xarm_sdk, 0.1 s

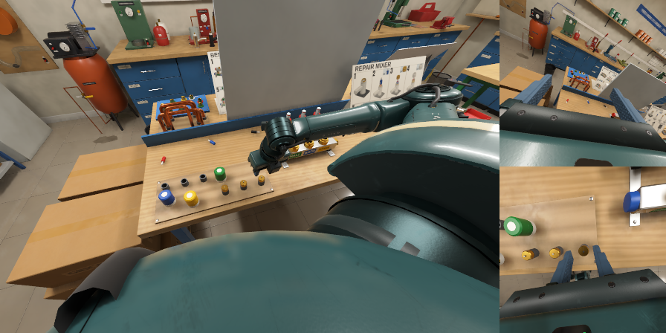R 363 -288 76, 29 -6 -95, -18 -98 0, 38. L 406 194 509, 88 -42 -23, -36 -90 25, 110. Base. Head -35 50. Camera 93 -45 519, 53 -37 -76, -58 -82 0
right.set_servo_cartesian([362.9, -287.8, 75.6, 180.0, -17.3, -10.6])
right.set_gripper_position(296)
left.set_servo_cartesian([405.9, 193.7, 509.5, 132.4, -69.8, 23.9])
left.set_gripper_position(850)
base.move(0.0, 0.0, 0.0)
head.move(-35.2, 49.5)

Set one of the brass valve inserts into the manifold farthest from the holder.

right.set_servo_cartesian([364.2, -287.5, 69.6, 179.8, -17.7, -10.6])
left.set_servo_cartesian([405.7, 193.8, 509.2, 132.4, -69.8, 23.9])
base.move(-0.1, 0.0, 0.0)
head.move(-35.0, 49.4)
